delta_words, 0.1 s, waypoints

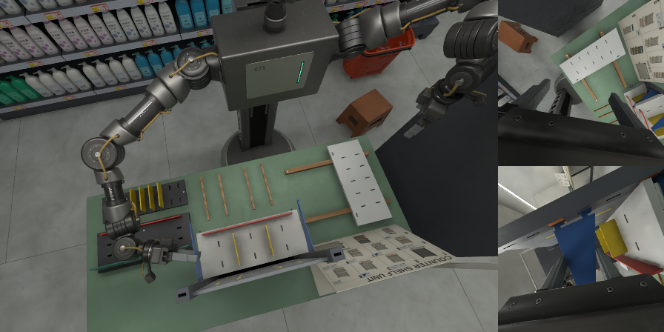R -174 827 17, 99 7 -11, -5 98 18, 54. L 516 681 417, 0 100 0, -52 0 -85, 110. Base. Camera 1109, -1 93 36, 100 1 0

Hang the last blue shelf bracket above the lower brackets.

R right 2 down 2 near 8 tipaway 0 close 10 L right 1 down 1 cw 1 B500500500
